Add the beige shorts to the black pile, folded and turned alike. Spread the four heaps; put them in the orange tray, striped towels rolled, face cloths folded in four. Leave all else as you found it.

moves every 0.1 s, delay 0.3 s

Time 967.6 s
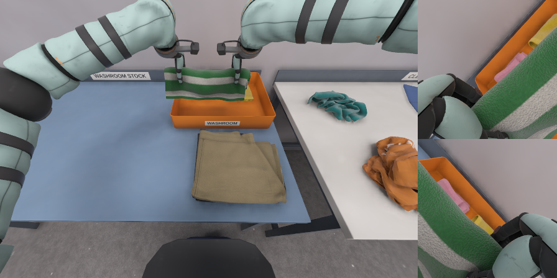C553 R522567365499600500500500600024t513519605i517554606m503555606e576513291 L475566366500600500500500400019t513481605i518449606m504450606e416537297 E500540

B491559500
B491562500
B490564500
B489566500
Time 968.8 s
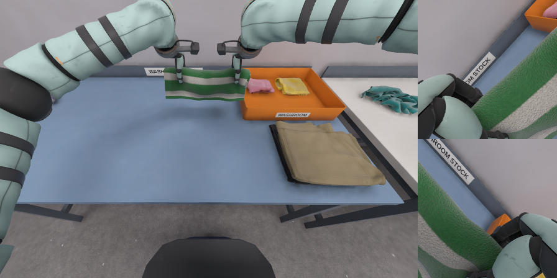C553 R522566366500600500500500600024t513519605i517554606m503555606e577513291 L475566366500600500500500400019t513481605i518449606m504450606e417537297 E500540

B490566500
B490564500
B490562500
B491559499
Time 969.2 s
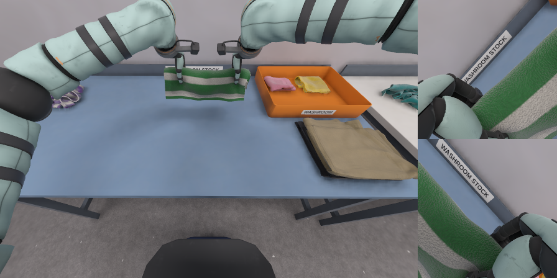C553 R522566366500600500500500600024t513519605i517554606m503555606e578513291 L475566366500600500500500400019t513481605i518449606m504450606e417537297 E500540

B492555499
B492550500
B492546500
B493542500
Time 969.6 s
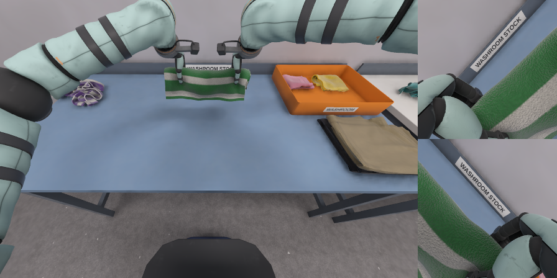C553 R522566366500600500500500600024t513519605i517554606m503555606e578513291 L475566366500600500500500400019t513481605i518449606m504450606e417537297 E500540

B494538500
B495533500
B496527500
B497522500
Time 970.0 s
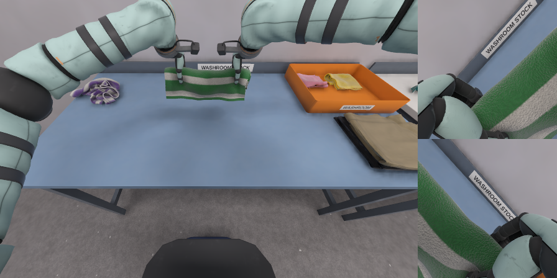C553 R522566366500600500500500600024t513519605i517554606m503555606e578513291 L475566366500600500500500400019t513481605i518449606m504450606e417537297 E500540

B498517500
B498511500
hold
hold
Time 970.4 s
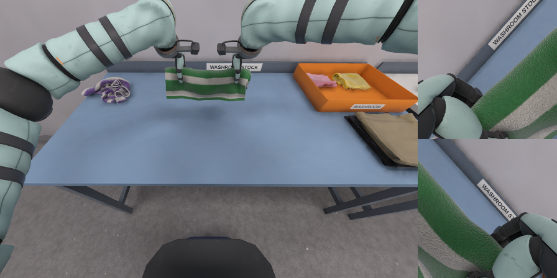C553 R522566366500600500500500600024t513519605i517554606m503555606e578513291 L475566366500600500500500400019t513481605i518449606m504450606e418537297 E500540

hold
hold
hold
hold
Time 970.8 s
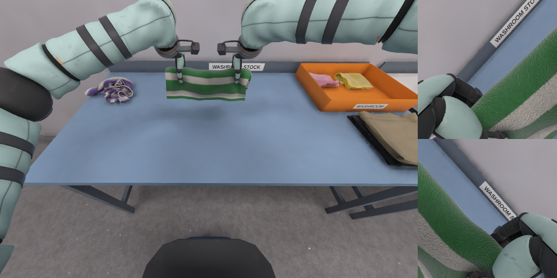C553 R522566366500600500500500600024t513519605i517554606m503555606e578513291 L475566366500600500500500400019t513481605i518449606m504450606e417537297 E500540

hold
hold
hold
R500500498 L500500498
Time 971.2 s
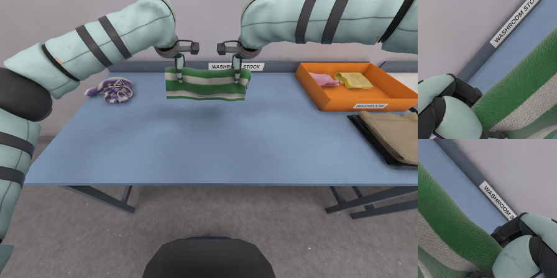C553 R522567366500600500500500600024t513519605i517554606m503555606e577513291 L475566366500600500500500400019t513481605i518449606m504450606e417537297 E500540

R498509497 L498509497
R496519496 L497519496
R495523496 L496523496
R495524496 L496524495
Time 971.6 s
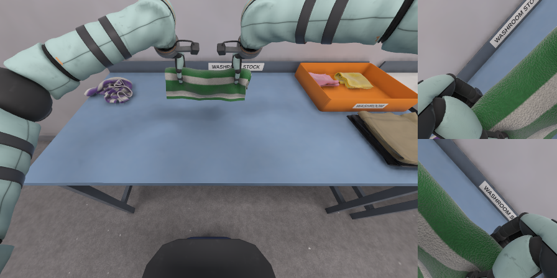C553 R522567365500600500500500600024t513519605i517554606m503555606e577513291 L475567366500600500500500400019t513481605i518449606m504450606e416537297 E500540

R495523496 L497523495
R496523496500499500500 L497523495
R496523496 L497523495
R496524496 L496523496500499500500
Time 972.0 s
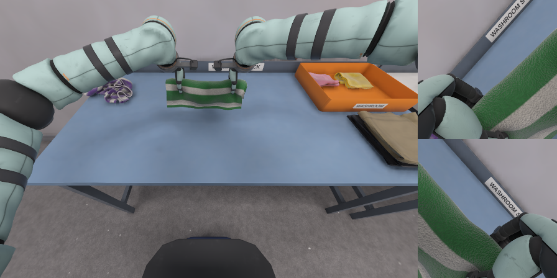C553 R520577364500600500500500600024t513519605i517554606m503555606e577516293 L474577364500600500500500400019t513481605i518449606m504450606e413543296 E500540

R497525496501500500500 L498525497501499500500
R499527497502500500500e494513506 L499527497502500500500
R501527497503500500500 L500527497503500500500
R501525497 L500525497
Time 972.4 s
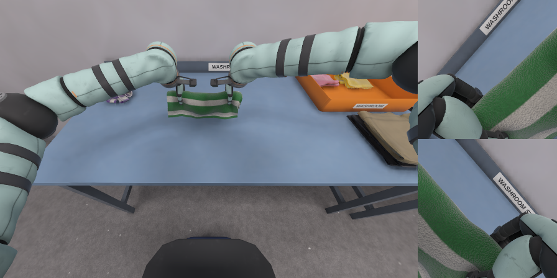C553 R518588363500600500499500600024t513519605i517554606m503555606e575521295 L472588363500600500501500400019t513481605i518449606m504450606e411549295 E500540

R500514498502500501500 L501515497
L501504498501500500500
hold
R500498498
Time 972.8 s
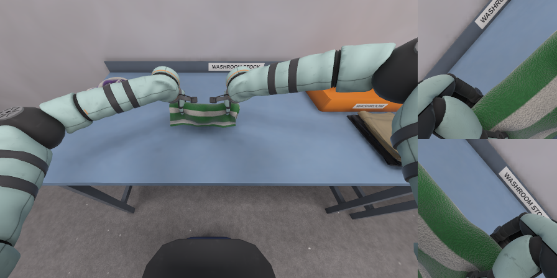C553 R518601362500600503499497600024t513519605i517554606m503555606e574527297 L472601362500600503501503400019t513481605i518449606m504450606e410556294 E500540

hold
hold
hold
R501501494502500499500 L500501495503500500500
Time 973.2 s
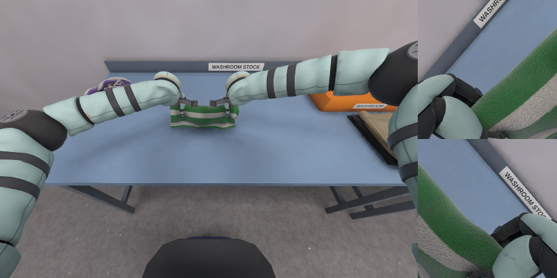C553 R518602362499600504499496600024t513519605i517554606m503555606e574528297 L472602362500600504501504400019t513481605i518449606m504450606e410557294 E500540

R501505490505500499500 L500504490505500500500
R500506488506500500500 L500506487506500501500
R500506488506500500500 L500506488506500501500
R501506488506500500500 L500506489506500500500
R500506488506500500500 L500506488506500500500
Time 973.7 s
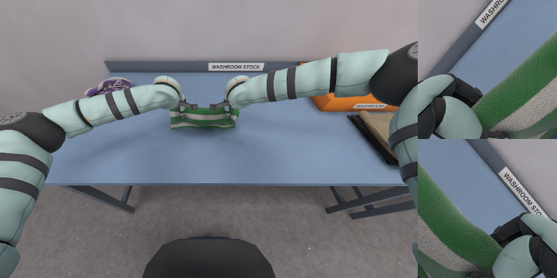C553 R518603361500600507499493600024t513519605i517554606m503555606e575528297 L472603360500600507501507400018t513481605i518449606m504450606e408558293 E500540

R500506488507500500500 L501506487507500500500
R501506487508500500500e501506501 L500506487507500500500
R501506487507500500500 L500505487507500500500
R500505487507500500500 L500505487507500500500
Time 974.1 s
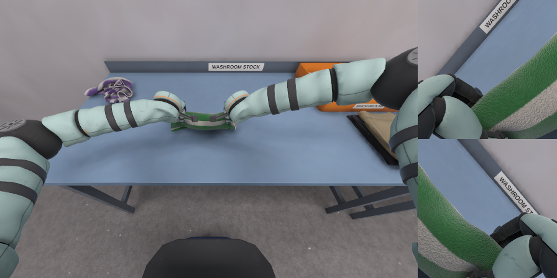C553 R518607356500599516499484599024t513519605i517554606m503555606e577530297 L472607356499599517501517401018t513480605i518449606m504450606e405561291 E500540

R500506486508500500500 L500506487507500500500e496509496
R500506487508500500500 L501506487508500500500e497509496
R500506486508500500500 L501506486509500500500
R500506485509500500500 L501506485509500500500
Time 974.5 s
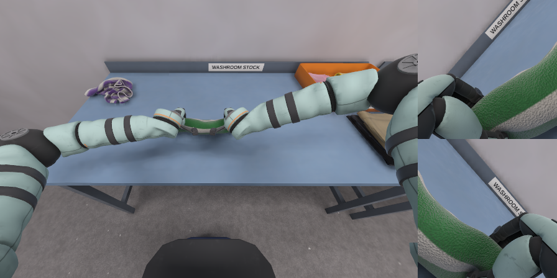C553 R518610351500596528499472596023t513519605i517554606m503555606e578533298 L472610351499596528501528404018t513480605i518449606m504450606e402566289 E500540

R500507484509500500500 L500507484509500500500
R500506485508500500500 L500506486508500500500
R500503491505500500500 L500503491505500500500
hold
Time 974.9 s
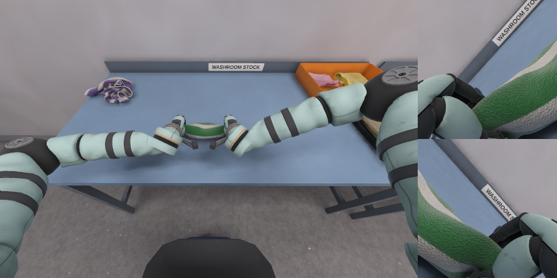C553 R518613346500592540499460592023t513519605i517554606m503555606e578538299 L472613346500592540501540408018t513480605i518449606m504450606e401571286 E500540

hold
L501499499
R501499498
R500499496t500498500i500504500m500505500e505506499 L500499496499500501500t500502500i500494501m500494501
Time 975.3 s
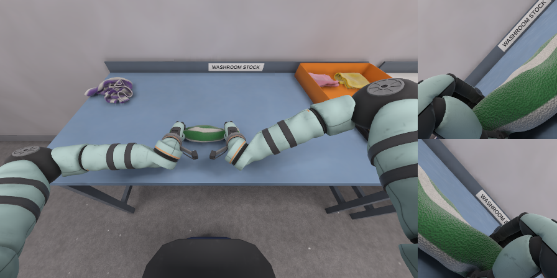C553 R518615343500588547499453588023t513519605i517554606m503555606e578543299 L472615342500588547501547412019t513480605i518449606m504450606e400575284 E500540

R500499493499500500500t500486501i500518501m500518501e506509499 L500499493498500501500t500514500i500480501m500479501
R501499493498500501500t500478500i500526500m501523500e508507498 L500499493498500500500t500522500i500471500m500474501
R500499494497500500500t500479499i500525498m501521499e507507498 L500499494498500500500t500522499i500473498m500473498
R500498494498500500500i500514498m501514498e503502499 L501498494498500500500t500514499i500484498m500484498
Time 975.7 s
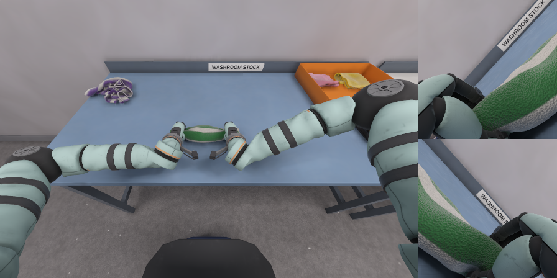C553 R518615342500589546499454589025t513519605i517555606m503556606e579544299 L472615342499589546501546411020t513481605i518448606m503449606e400575284 E500540

R500500493498500500500t500490498 L501499494497500500500t500509498
R500500494498500500500t500491498i500501500m500503499 L500500494i500499500
R500500495498500500500t500491498 L500500494498500500500t500507498
R500500494498500500500t500491498i500499500 L500499494498500500500
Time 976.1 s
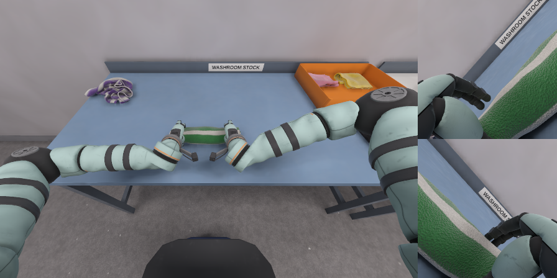C553 R518615339500590543499457590068t513501605i517582606m504580606e582546298 L472615339499590544501544410068t512500606i518418606m503419606e399575284 E500540

R500500493498500500500 L500499494498500500500
R501499493498500500500 L500499494498500500500
R501499494498500500500 L501498494498500500500e500496502
R500499494498500500500 L501498494498500500500t501502500
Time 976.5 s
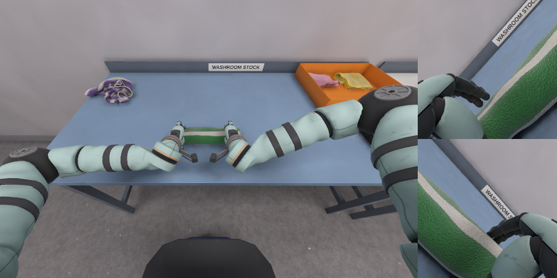C553 R518615337500592540499460592075t512496604i518583606m504583605e582545298 L472615337499592540501540408075t512504604i518417606m503417605e399575284 E500540

R500498493498500500500t501499500 L500498494498500500500t500498501
R500498494498500500500t501501500 L500498493498500500500t500497501
R500498494498500500500t500504501 L500497493498500500500t500496501
R500498494498500500500t500505501 L500497494498500500500
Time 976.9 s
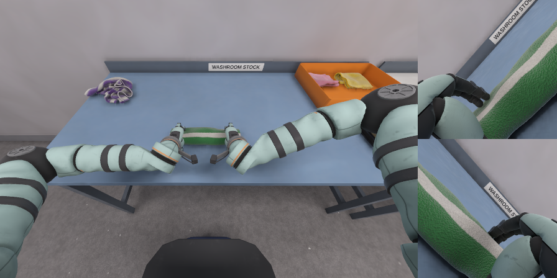C553 R518615334500593537499463593079t512491603i518582605m504583605e583545298 L472615334499593537501537407078t513508603i518417606m503417605e399574284 E500540

R500497494498500500500 L500498494497500500500
R500497494498500500500 L501498494
R501496494497500500500 L501496494498500500500
R501488495495500500500e501485498 L500488496495500500500
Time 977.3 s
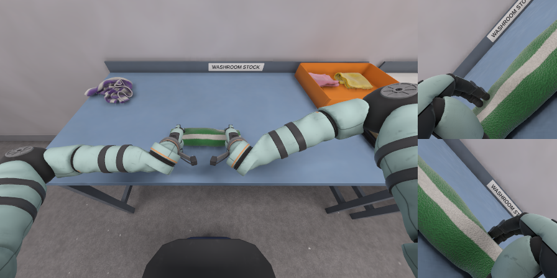C553 R518615332500594534499466594077t513493604i518582605m504583605e583544298 L472615332500594534501534406075t513505605i518417606m503417605e398574284 E500540

R500480497492500500500 L500479498492500500500
R500480500491500500500 L500480500491500500500
R500484503491500500500 L501484502491500500500
R500485505491500500500 L501485505491500500500
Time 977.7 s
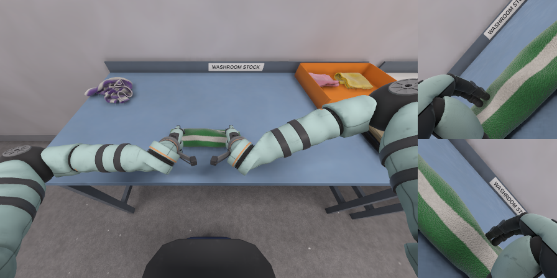C553 R518613330500596529499471596075t513495604i518582605m504583605e584541297 L472613329500596529501529404074t513504605i518417606m503417605e398573284 E500540

R500487505491500500500 L500487505491500500500
R500491502 L500491502
hold
L500498498500500500500
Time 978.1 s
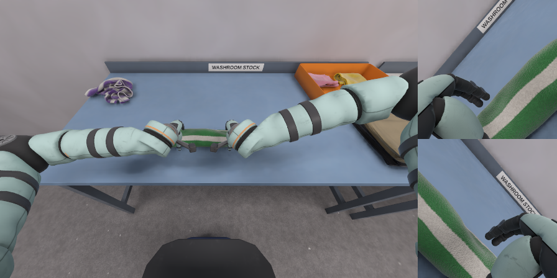C553 R518606331500599515499485599075t513495604i518582605m504583605e586533295 L472606330500599515501515401074t513504605i518417606m503417605e398566287 E500540

hold
R500499500499500500500t500504500i500498500m500497500 L500499500499500500500t500498500i500502500m500503500
R500499504494500499500t500506500i500495500m500495500 L500499506495500500500t500496500i500504500m500505500
R500500508490500499500t500506500m500494500 L500499511490500500500t500496500m500505500
